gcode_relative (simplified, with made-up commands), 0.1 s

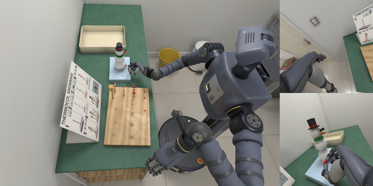R 536 -364 96, 86 -6 -50, 4 -98 18, 2, tips 17 33 107, 19 56 108, 6 44 67, -10 41 60, -22 41 54. L 462 316 349, 0 0 -100, -92 -38 0, 96, tips 15 12 123, 21 -106 124, 4 -106 125, -13 -107 122, -28 -104 102. Base. Camera 619 469 1090, -12 -53 -84, -99 11 7

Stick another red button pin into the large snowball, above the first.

T1 G91 G1 X-1.8 Y-20.1 Z-6.9 A1.2 B-0.5 C-1.3 S0.5
